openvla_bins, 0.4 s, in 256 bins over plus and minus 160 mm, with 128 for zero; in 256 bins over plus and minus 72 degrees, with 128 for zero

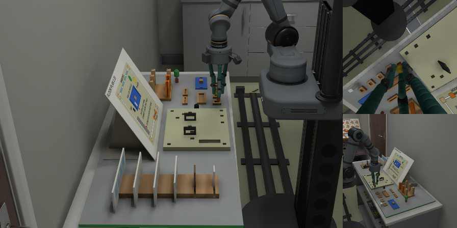R 191 -91 1933, 4 88 48, 2 48 -88, 22. Base. Camera 958, -4 -87 -48

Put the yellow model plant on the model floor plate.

60 142 98 128 118 122 0 128 128 128
